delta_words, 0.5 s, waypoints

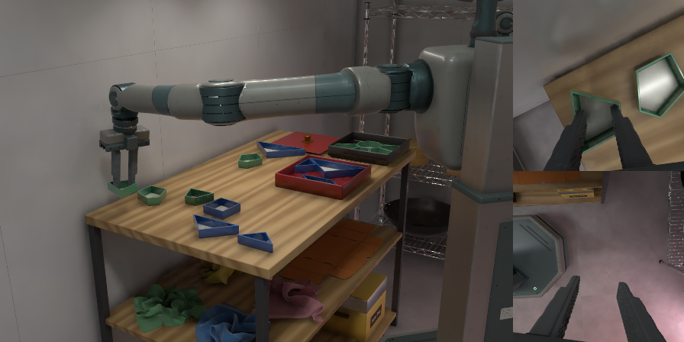R 795 409 1882, 0 100 0, 69 0 72, 52. L -383 556 1509, -12 99 7, 77 5 64, 35. Base. Camera 637, 0 33 95, 100 1 0

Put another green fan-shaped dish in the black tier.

R right 0 tipaway 0 L right 49 up 1 away 39 cw 1 open 8 B500500500
